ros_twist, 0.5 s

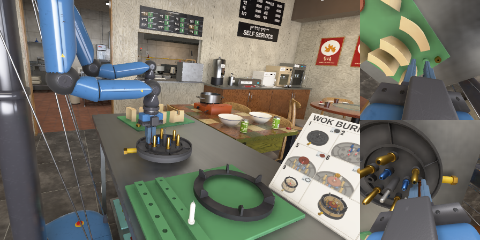R 386 -179 886, 0 0 -100, -99 -10 0, 9. L 515 221 962, 0 0 -100, -64 -77 0, 23. Base. Camera 92 -998 1226, 45 85 -27, 89 -45 7

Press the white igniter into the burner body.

right_twist: {linear: {x: 0.000, y: 0.001, z: 0.000}, angular: {x: 0.00, y: 0.00, z: 0.00}}
right_gripper: {position: 0.022}
left_twist: {linear: {x: 0.000, y: 0.000, z: 0.000}, angular: {x: 0.00, y: 0.00, z: 0.00}}
left_gripper: {position: 0.023}
cmd_vel: {linear: {x: 0.000, y: 0.000}, angular: {z: 0.000}}
